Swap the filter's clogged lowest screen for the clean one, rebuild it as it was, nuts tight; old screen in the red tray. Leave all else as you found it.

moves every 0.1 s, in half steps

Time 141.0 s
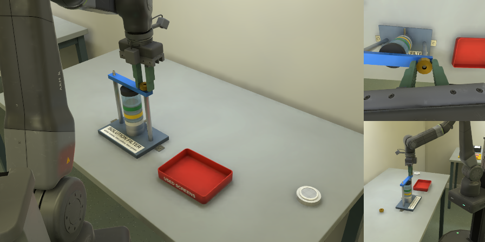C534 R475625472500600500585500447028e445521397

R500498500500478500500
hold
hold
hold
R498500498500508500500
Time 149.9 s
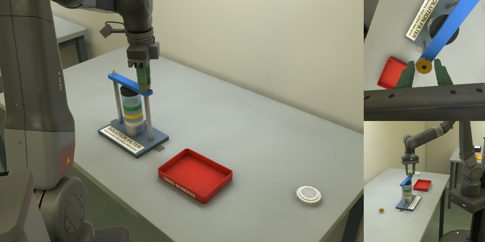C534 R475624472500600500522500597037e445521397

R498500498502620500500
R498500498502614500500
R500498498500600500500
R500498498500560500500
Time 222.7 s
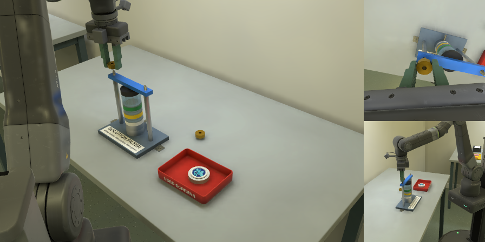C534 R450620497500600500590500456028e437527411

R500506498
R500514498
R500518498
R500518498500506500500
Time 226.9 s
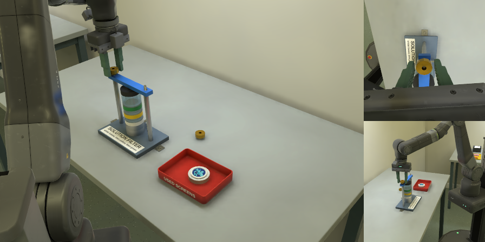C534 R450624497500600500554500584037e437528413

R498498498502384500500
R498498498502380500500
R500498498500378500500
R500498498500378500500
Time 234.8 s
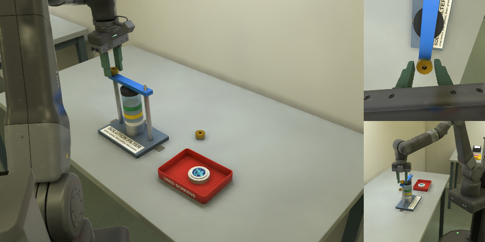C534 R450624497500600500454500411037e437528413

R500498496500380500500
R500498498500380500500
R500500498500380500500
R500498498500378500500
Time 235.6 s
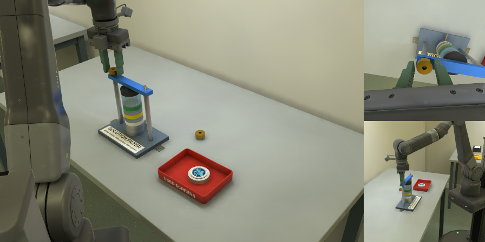C534 R450624497500600500589500455037e437528413

R500498498500490500500
hold
hold
hold
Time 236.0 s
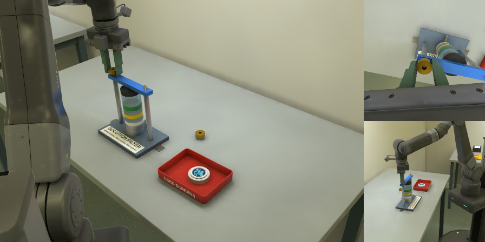C534 R450624497500600500590500456028e437528413

R500498498500524500500
R500498498500564500500
R500500498500596500500
R500500498500612500500
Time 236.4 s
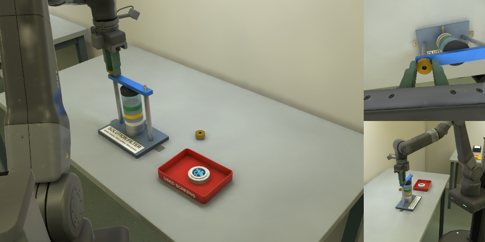C534 R450624497500600500557500418028e437528413

R498500498500618500500
R498500498500620500500
R498500498500622500500
R500500498500622500500
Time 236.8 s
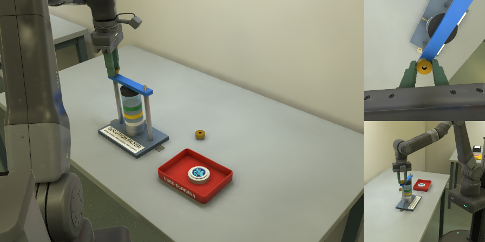C534 R450624497500600500471500404028e437528413

R500500498500620500500
R500500498500620500500
R500500498500620500500
R498500498500622500500
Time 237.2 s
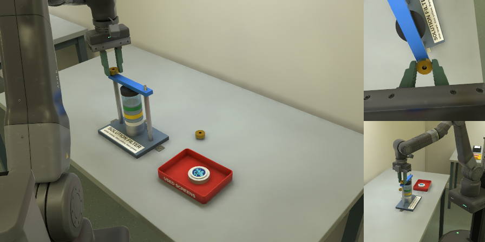C534 R450624497500600500407500462028e437528413

R498500498500622500500
R500500498500620500500
R500500498500620500500
R500500498500620500500
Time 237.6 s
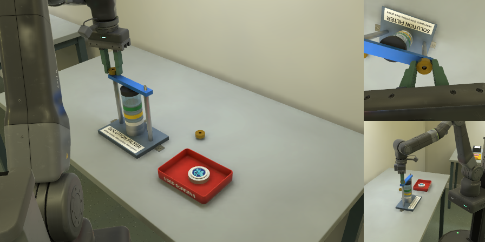C534 R450624497500600500413500549028e437528413

R500500498500620500500
R500500498500622500500
R500500498500622500500
R500500498500620500500
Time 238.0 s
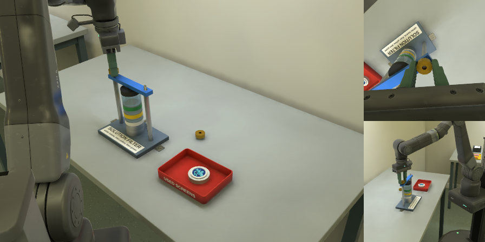C534 R450625497500600500483500599028e437528413

R500500498500620500500
R500500498500622500500
R500500498500618500500
R500500498500610500500
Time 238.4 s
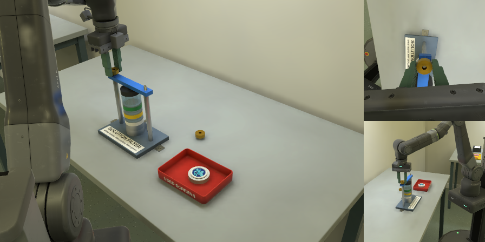C534 R450625497500600500565500576028e437528413

R500500498500582500500
R500500498500540500500
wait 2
R500500498500500500510
R500500498500500500509
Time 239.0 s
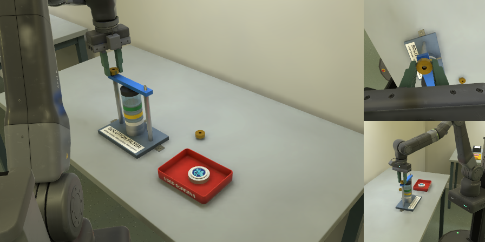C534 R450625497500600500583500555028e437528413

hold
hold
hold
hold
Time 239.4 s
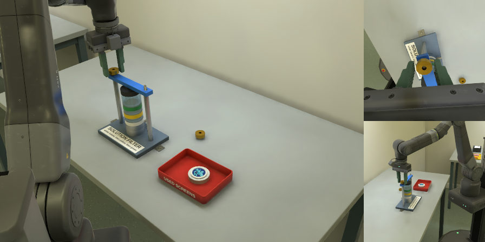C534 R450625497500600500583500555037e437528413

R498496498500492500500
R498498498500456500500
R500498498500418500500
R500498498500394500500
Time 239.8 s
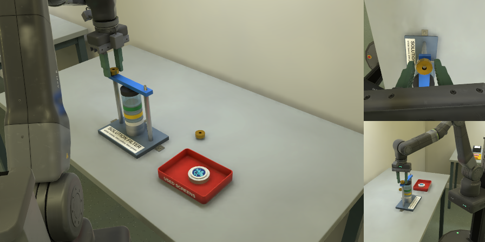C534 R450625497500600500554500584037e437528413

R500498498500384500500
R500498498500380500500
R500500496500380500500
R500500498500380500500
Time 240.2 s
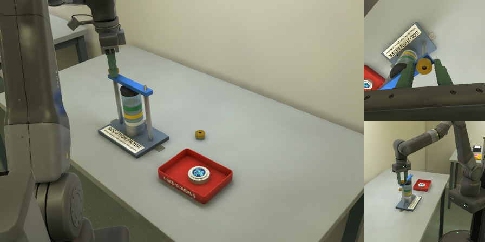C534 R450625497500600500469500595037e437528413

R500498498500380502500
R500498498500380502500
R500498498500378500500
R500498498500378500500
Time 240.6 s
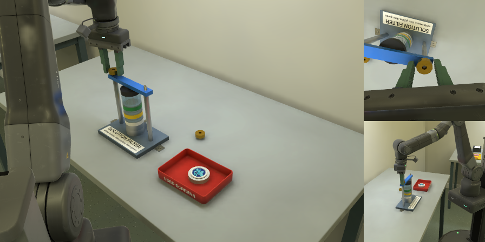C534 R450625497500600500406500535037e437528413

R498498498500380500500
R500500498502380500500
R500500498502380500500
R500498498500380500500
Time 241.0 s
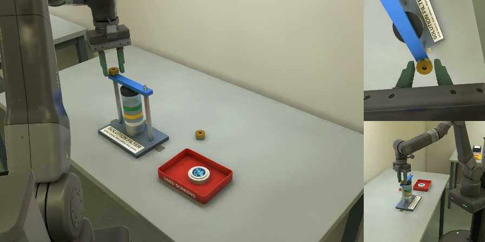C534 R450625497500600500414500449037e437528413

R500498498500380500500
R500498498500378500500
R500498496500378500500
R498498498500380500500
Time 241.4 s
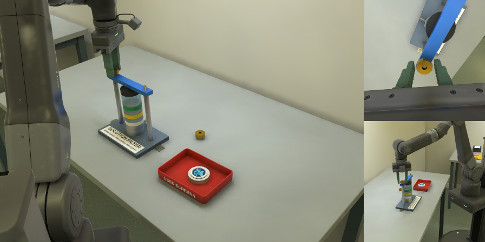C534 R450625497500600499486499401037e437528413

R498500498502380500500
R500500498502380500500
R500498496500380500500
R500498498500386500500
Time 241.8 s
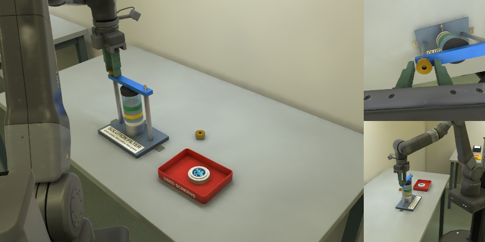C534 R450625497500600499568500427037e437528413

R500498498500400500463
R500498498502440500500
R500498498502478500500
hold
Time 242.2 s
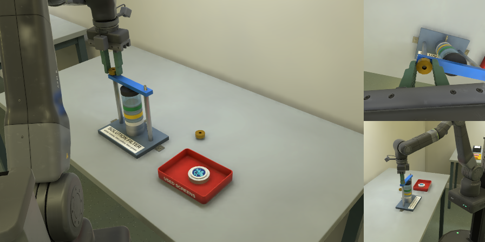C534 R450625497500600500590500457028e437528413

hold
hold
R500500498500508500500
R500500498500542500500
R500500498500582500500
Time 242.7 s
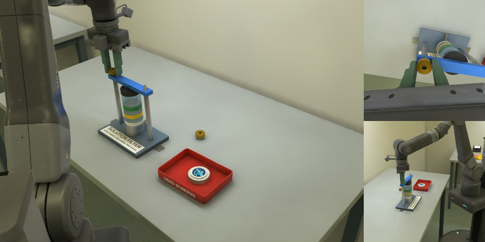C534 R450625497500600500584500445028e437528413

R500500498500606500500
R500500498500616500500
R500500498500620500500
R500500498500620500500
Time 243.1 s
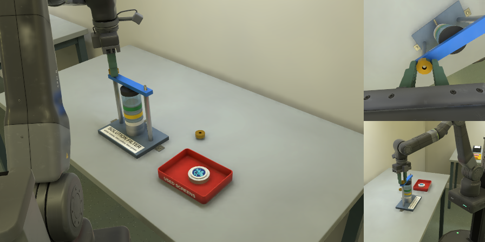C534 R450625497500600500516500401028e437528413

R500500498500620500500
R500500498500622500500
R500500498500622500500
R500500498500620500500
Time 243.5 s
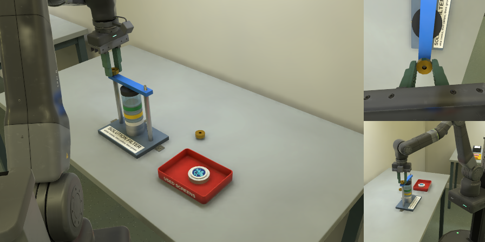C534 R450625497500600500433500426028e437528413

R500500498500620500500
R500500498500622500500
R500500498500622500500
R500500498500620500500
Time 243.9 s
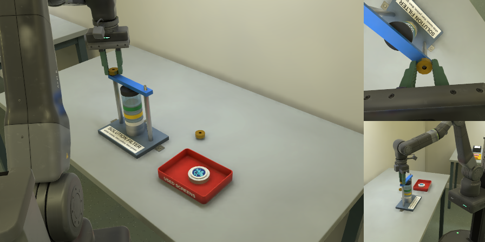C534 R450625497500600500400500506028e437528413

R500500498500620500500
R500500498500620500500
R500500498500622500500
R500500498500622500500
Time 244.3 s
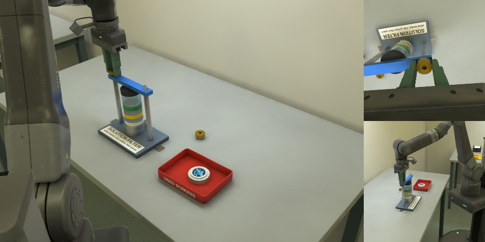C534 R450625497500600500442500582028e437528413

R498500498500620500500
R498500498500620500500
R498500498500620500500
R500500498500620500500
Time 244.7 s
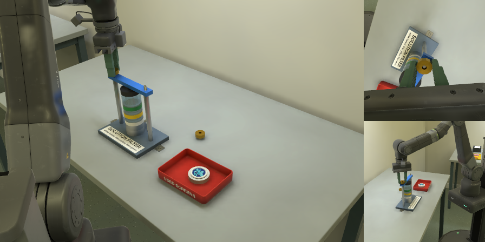C534 R450625497500600500527500596028e437528413

R500500498500614500500
R500500498500600500500
R500500498500562500500
hold
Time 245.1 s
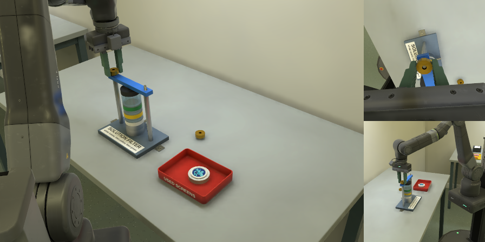C534 R450625497500600500582500557028e437528413

hold
hold
R500500498500500500510
R500500498500500500509
hold
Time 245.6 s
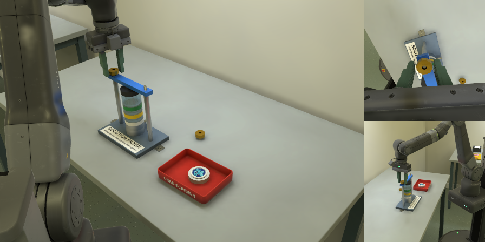C534 R450625497500600500583500556038e437528413

hold
R498498498500476500500
R498498498500436500500
R500498498500404500500
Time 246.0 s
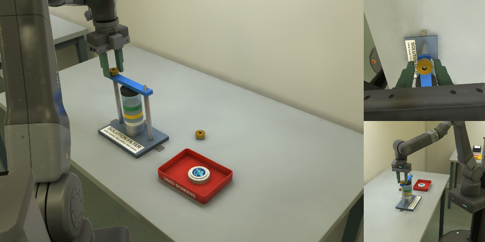C534 R450625497500600500562500578037e437528413

R500498498502388500500
R500498498502382500500
R500498498500380500500
R500498498500380500500
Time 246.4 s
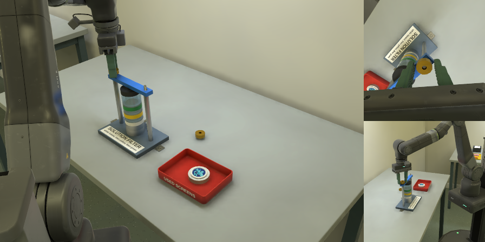C534 R450625497500600500480500598037e437528413

R500500498500380500500
R500498496500380500500
R500498498500380500500
R498498498500378500500
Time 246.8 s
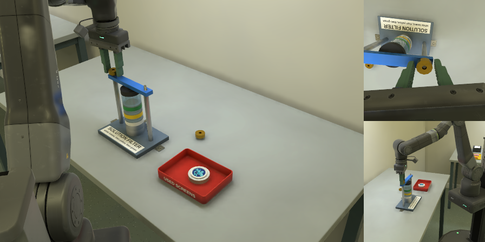C534 R450625497500600500411500546037e437528413

R498500498500378500500
R500500498500380500500
R500498498500380500500
R500498498500380500500
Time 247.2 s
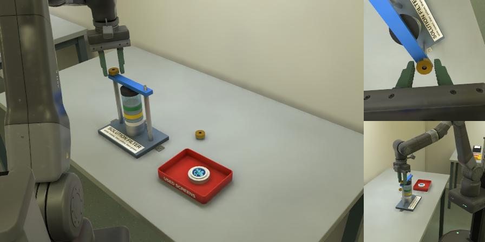C534 R450625497500600500409500459037e437528413

R500498498502380500500
R500498498502380500500
R500498498500378500500
R500500498500378500500
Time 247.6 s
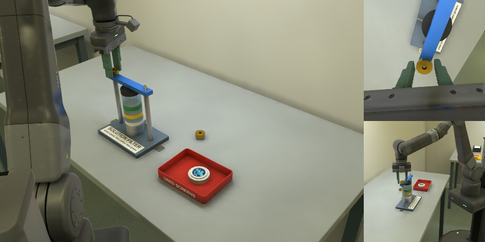C534 R450625497500600500475500403037e437528413

R500500498500380500500
R500498496500380500500
R498498498500380500500
R498498498502384500500
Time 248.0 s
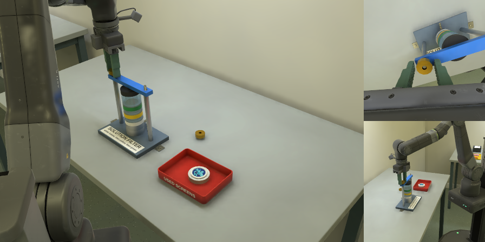C534 R450625497500600499559500420037e437528414

R500498498502390500500
R500498498500418500463
R500500498500460500500
hold
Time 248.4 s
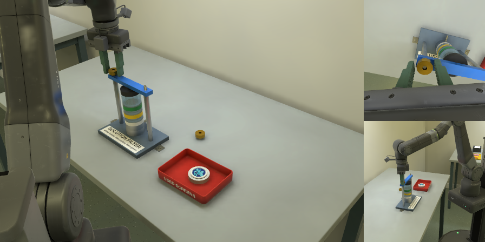C534 R450625497500600500590500456037e437528413

hold
hold
hold
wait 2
R500498498500540500500
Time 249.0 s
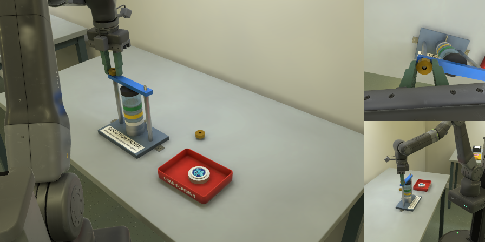C534 R450625497500600500590500456028e437528413

R500498498500580500500
R500498498500602500500
R500498498500608500500
R500498498500612500500
